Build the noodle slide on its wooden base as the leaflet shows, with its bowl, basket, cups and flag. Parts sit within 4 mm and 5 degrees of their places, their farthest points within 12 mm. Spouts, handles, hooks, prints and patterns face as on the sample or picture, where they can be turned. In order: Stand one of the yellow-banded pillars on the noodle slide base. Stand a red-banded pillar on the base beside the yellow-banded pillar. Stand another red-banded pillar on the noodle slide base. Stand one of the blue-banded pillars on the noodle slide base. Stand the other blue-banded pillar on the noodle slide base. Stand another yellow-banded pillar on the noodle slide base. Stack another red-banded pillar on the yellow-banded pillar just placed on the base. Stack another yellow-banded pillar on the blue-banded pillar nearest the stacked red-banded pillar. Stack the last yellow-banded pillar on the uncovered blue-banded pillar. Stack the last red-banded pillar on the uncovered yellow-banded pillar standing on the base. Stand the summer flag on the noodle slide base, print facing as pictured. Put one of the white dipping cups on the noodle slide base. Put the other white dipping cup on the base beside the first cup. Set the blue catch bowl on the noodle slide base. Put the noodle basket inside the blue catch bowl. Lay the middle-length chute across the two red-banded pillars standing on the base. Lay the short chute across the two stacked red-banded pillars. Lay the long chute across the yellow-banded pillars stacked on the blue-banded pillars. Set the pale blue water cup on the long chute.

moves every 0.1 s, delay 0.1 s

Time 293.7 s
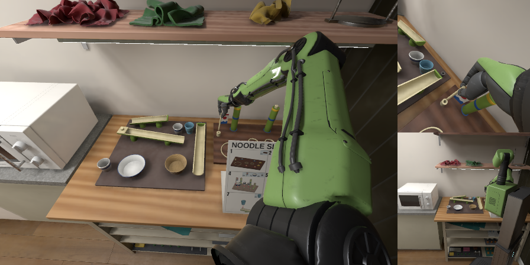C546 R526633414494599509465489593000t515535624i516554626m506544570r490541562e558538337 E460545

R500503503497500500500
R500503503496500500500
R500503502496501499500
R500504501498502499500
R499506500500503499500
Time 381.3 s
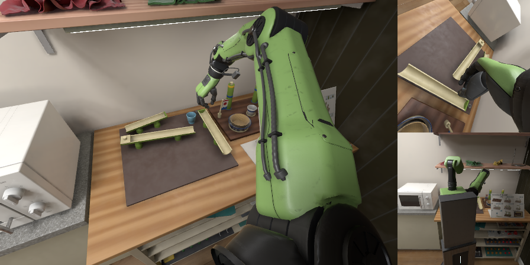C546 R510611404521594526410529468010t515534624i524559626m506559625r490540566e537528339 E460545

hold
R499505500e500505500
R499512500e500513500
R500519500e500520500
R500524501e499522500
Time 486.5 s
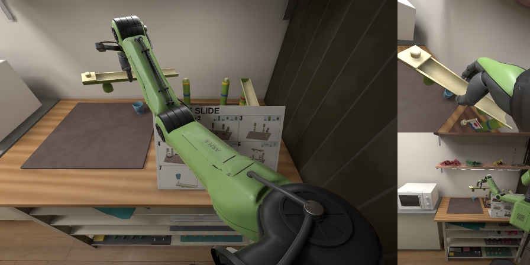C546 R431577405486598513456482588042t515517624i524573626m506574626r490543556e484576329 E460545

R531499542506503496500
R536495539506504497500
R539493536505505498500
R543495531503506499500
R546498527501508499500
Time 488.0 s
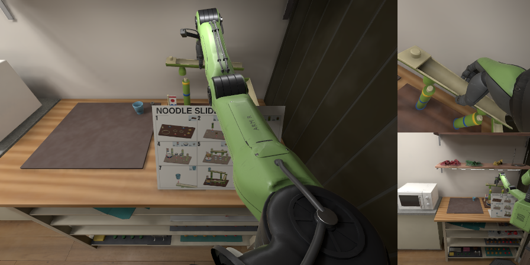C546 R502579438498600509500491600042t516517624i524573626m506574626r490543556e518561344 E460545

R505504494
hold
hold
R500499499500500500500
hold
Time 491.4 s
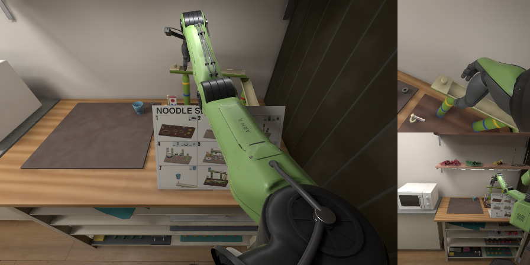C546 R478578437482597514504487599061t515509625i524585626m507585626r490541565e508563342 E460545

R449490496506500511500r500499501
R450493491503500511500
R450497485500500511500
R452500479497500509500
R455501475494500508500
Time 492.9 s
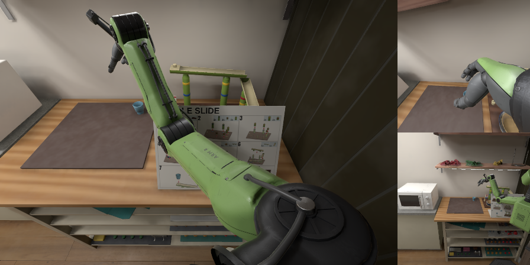C546 R427560391434574512513496599061t515509625i524585626m507585626r490540566e485585326 E460545

R513469460501501508500
R516470462501500506500
R515475468501500504500
R512480475501500503500
R507489486
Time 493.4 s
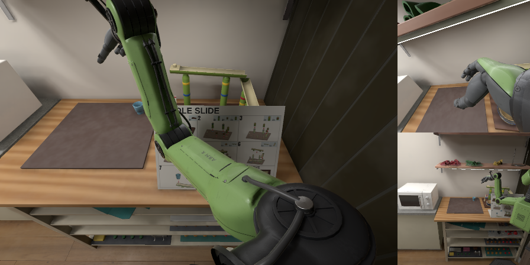C545 R435544370425564515516495599061t515509625i524585626m507585626r490540566e482586324 E460545

R502496496
hold
hold
hold
B500500505
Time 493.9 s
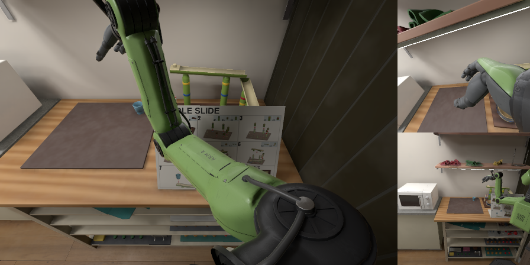C546 R436543369425564515515495599061t515509625i524585626m507585626r490540566e482585324 E460545

B500500515
B500500527
R498500499 B500500537
R498500499 B500500546
R499500500500500500500 B500500554
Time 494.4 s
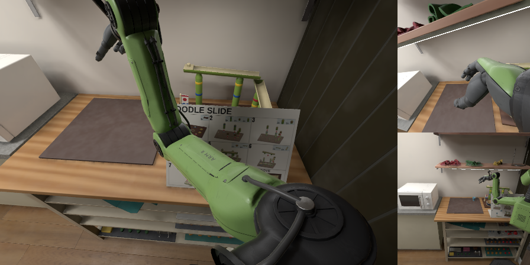C546 R435543369425564514515495599061t515509625i524585626m507585626r490540566e482585324 E460545

R499500500 B500500562
B500500568
R499500499 B500500572
B500500575
B500500578
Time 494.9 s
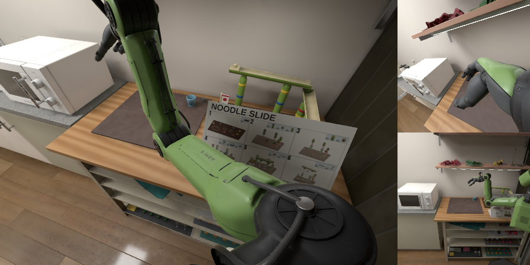C546 R435543369425564514515496599061t515509625i524585626m507585626r490540566e485585325 E460545

B500500578
B500500577
B499500575
B499500571
B500500565
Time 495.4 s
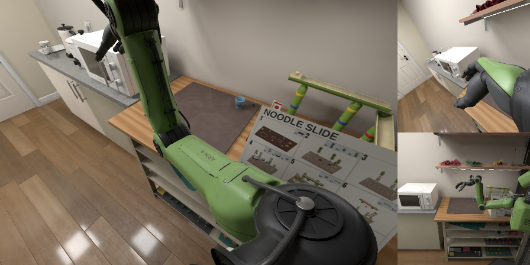C546 R435543369425564514515496599061t515509625i524585626m507585626r490540566e482585324 E460545

B500500558
B500500550
B500500541
R501499500 B500500531
B500500521
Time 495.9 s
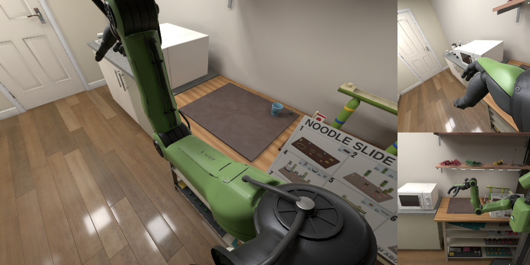C546 R435543369425564514515495599061t515509625i524585626m507585626r490540566e483585324 E460545

B500500511
R501500500 B503500504
B510500502
B519500505
B529500509
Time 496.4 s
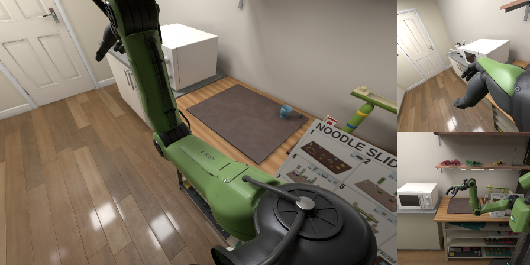C545 R435543369425564515515495599061t515509625i524585626m507585626r490540566e481585325 E460545

B539501512
B547501514
B553501515
B559501517
B563501519
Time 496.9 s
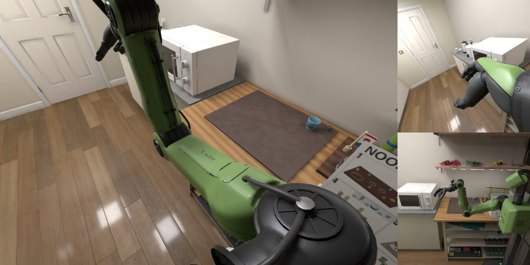C545 R435543369425564515515495599061t515509625i524585626m507585626r490540566e482585324 E460545

B566501520
B567501521
B568501522
B566501521
B563501520
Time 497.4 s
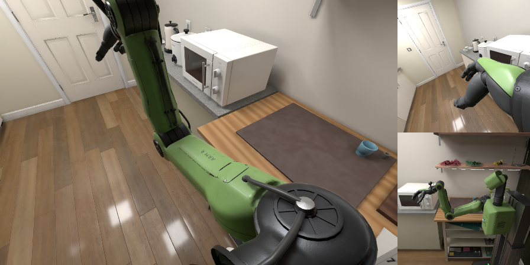C546 R435543369425564515515495599061t515509625i524585626m507585626r490540566e485585321 E460545

B558501519
B552501517
B546501514
B538501512
B529501509
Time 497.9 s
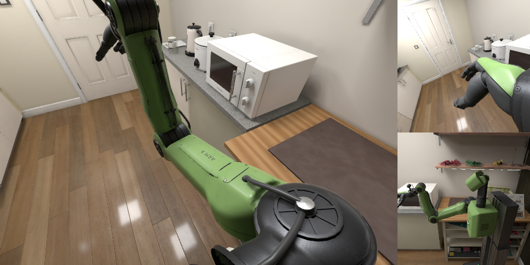C546 R435543369425564514515496599061t515509625i524585626m507585626r490540566e482585324 E460545

B519500505
B510500501
B503500498
B502500492
B504500483
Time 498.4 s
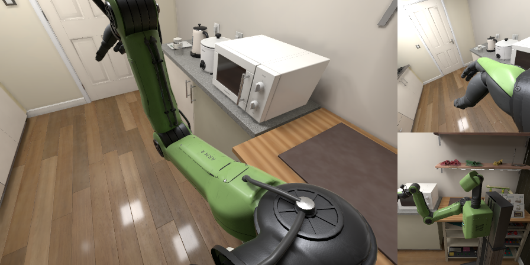C545 R435543369425564515515495599061t515509625i524585626m507585626r490540566e482585324 E460545

B506500473
R501501502 B508500464
B511500455
B513500447
R500500501500500500500 B514500440
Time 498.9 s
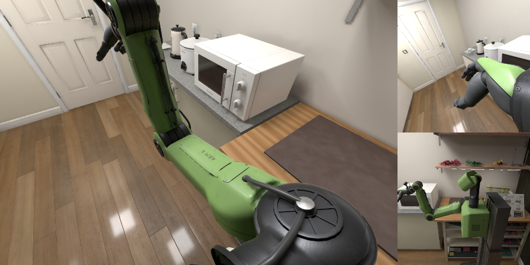C545 R436543370425564515515495599061t515509625i524585626m507585626r490540566e481585323 E460545

B515499434
R501500500 B516499429
B517499425
B518499422
B519499419
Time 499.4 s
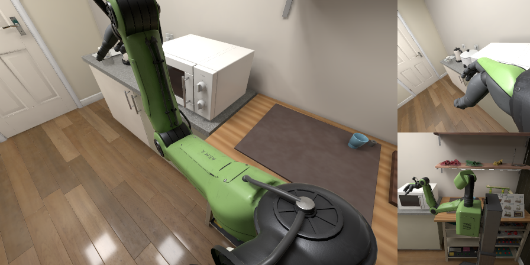C546 R436543370425564515516495599061t515509625i524585626m507585626r490540566e480585323 E460545

B519499417
R501500501 B519499416
B519499418
B518499421
B518499423
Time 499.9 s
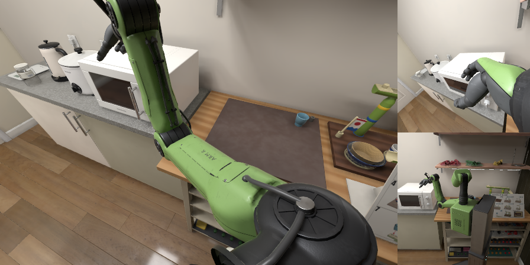C546 R436543370425564515516495599061t515509625i524585626m507585626r490540566e483585324 E460545

B517499428
B515499433
R500500499 B514499439
B512499447
B511499455
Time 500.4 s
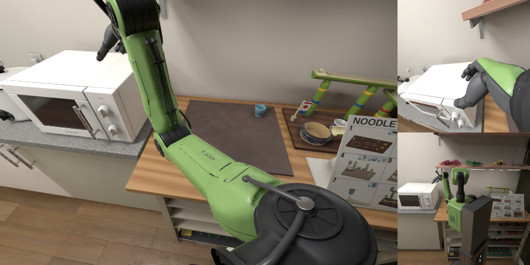C546 R436543369425564515516495599061t515509625i524585626m507585626r490540566e482585324 E460545

R499500500 B509499464
B507499473
B504500482
R499499498 B502500492
hold
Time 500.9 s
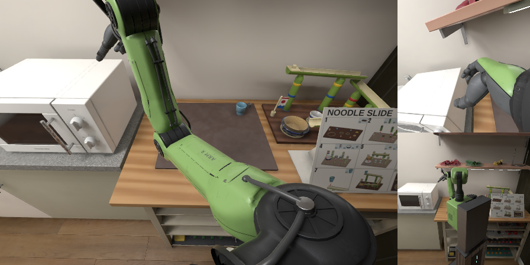C546 R435543369425564515515495599061t515509625i524585626m507585626r490540566e482585324 E460545

hold
hold
hold
R502500501t500499500i499501500m500501500
R512502506500504500500t500498500i499502500m500502500
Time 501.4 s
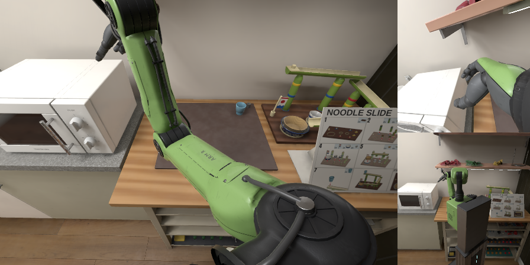C546 R435543369425564515515495599061t515509625i524585626m507585626r490540566e482585324 E460545

R524504512500508500500
R535506518500511500500
R542507521501513501500
R545508522501514500500
R547508522501515500500
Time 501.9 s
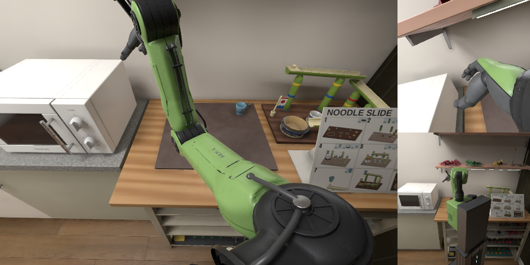C546 R452546378428563529533495594064t515507625i523586626m507587626r490540566e492588329 E460545

R547509521500515500500
R548509520500516500500
R548510520500516500500
R548510519500516500500
R548510518500516500500
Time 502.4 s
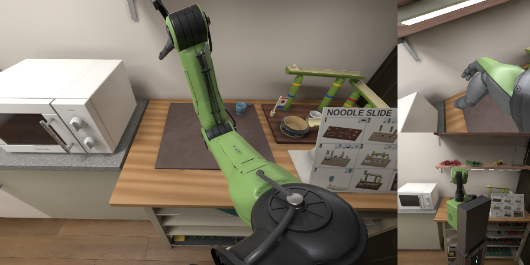C546 R481552392441563550561495579065t515507625i523586626m507587626r490540566e518592336 E460545

R549510517500516500500
R549511517501516499500
R548511517502515499500
R548510517504515498500
R548509517504514497500
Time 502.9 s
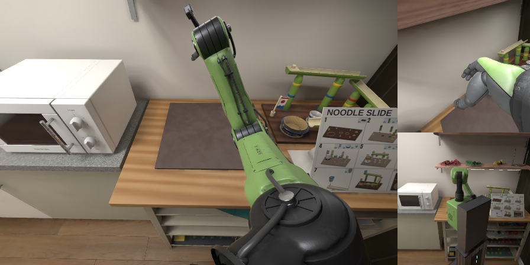C546 R508557403459562567582492557065t515507625i523586626m507587626r490540566e542592335 E460545

R548509517504514497500
R547509518503514498500
R545513520501514500500
R542520520498514502500
R538528519496514503500
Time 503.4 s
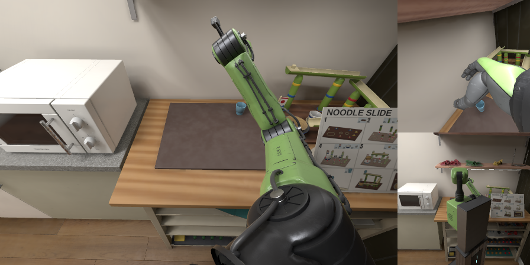C546 R533564414479560577594489534065t515507625i523586626m507587626r490540566e560589332 E460545

R534534518496512503500
R528540517497510502500
R524544515497508502500
R519547512498505501500
R515549510
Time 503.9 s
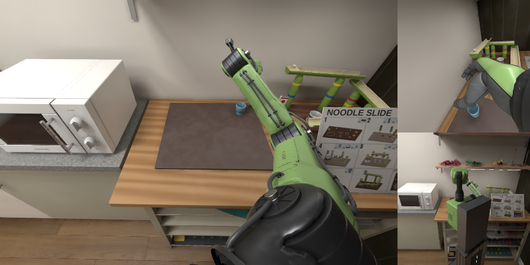C546 R548584423489564576598495518065t515507625i523586626m507587626r490540566e565590329 E460545

R511551509500499500500
R509551507500497500500
R506547505500496500500
R504541503500495500500
R502533501500494500500
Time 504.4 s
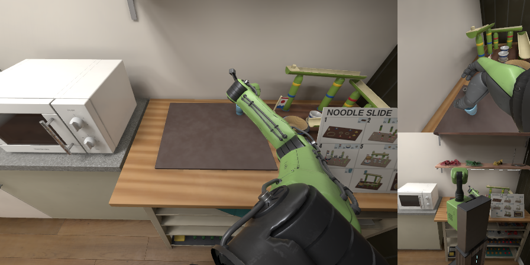C546 R553611427486564575597495522065t515507625i523586626m507587626r490540566e570597322 E460545

R500525500500495500500
R499514500
hold
hold
hold
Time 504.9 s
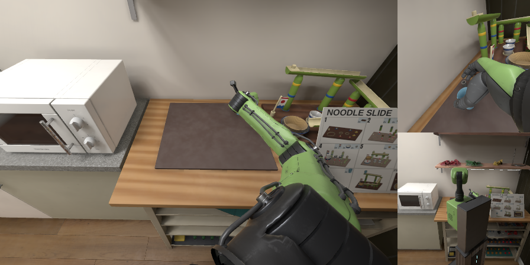C546 R553620427482564574596495528065t515507625i523586626m507587626r490540566e572600319 E460545

R501510500500498500500
R502520500500495500500
R502523500500494500500
R502519500500495500500
R500515500500495500500
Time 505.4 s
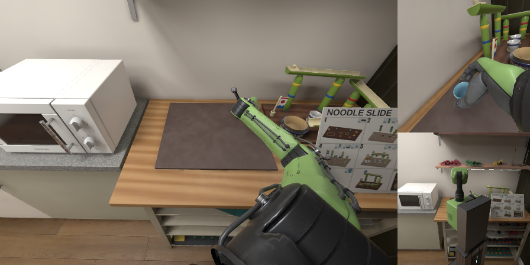C546 R554629427476564573594495535065t515507625i523586626m507587626r490540566e573601316 E460545

R500512499500496500500
R500507499
hold
hold
hold
Rt500508500i500493500m500491500
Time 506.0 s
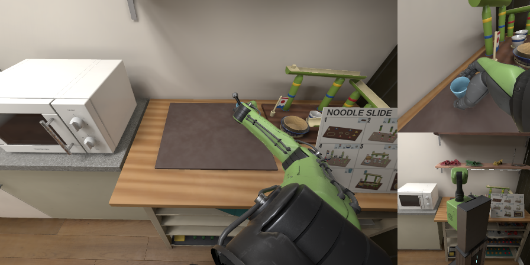C546 R554633427474564572592495538065t515507625i523586626m507587626r490540566e574602315 E460545

Rt500512500i500490500m500488500
Ri500490500m500488500
Rt499509500i500495500
Rt500499500i500499500m500499500
Rt500507499i500496499m499496498r500500499
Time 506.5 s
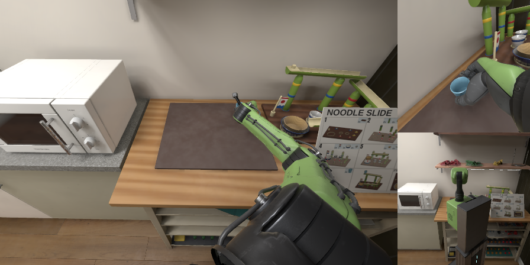C546 R554633427474564572592495538046t515516625i523577626m507576626r490540566e574602315 E460545

Rt501514497i500492498m499492497r500500497
Rt501520496i499490498m499490497
Rr500500497
Rt502521496i499489499m500489498r500500497
hold
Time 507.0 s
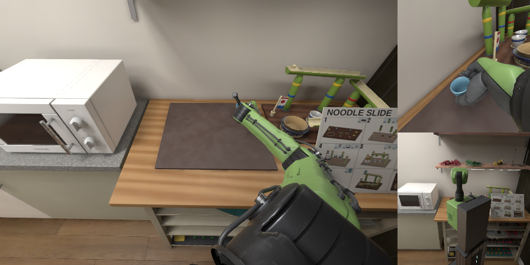C546 R554633427474564572592495538043t515517624i523576625m506574625r490540562e574602315 E460545

Rr500500497
Rm500490497r500500497
hold
R499495500500501500500r500501498
R499488500500503500500
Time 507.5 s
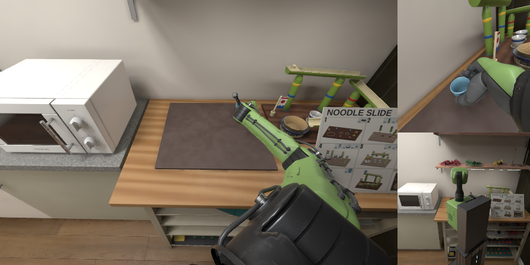C546 R554632427474564572593495537043t515517624i524575626m506574626r490540558e574602316 E460545

R499480501500504499500
R499474501500506500500i499490498r500501499
R499466502500508500500
R500457503500509500500
R502451504500509500500r499501499
